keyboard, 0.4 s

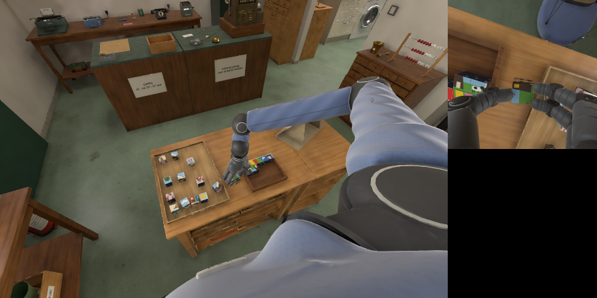R 65 854 508, 0 100 0, -81 0 -59, 32, tips 0 -27 159, 15 27 160, -15 27 160. Base. Head -28 50. Camera 959, 0 77 64, 100 0 0

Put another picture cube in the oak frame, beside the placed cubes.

> d58 r1 w42 e39 x15
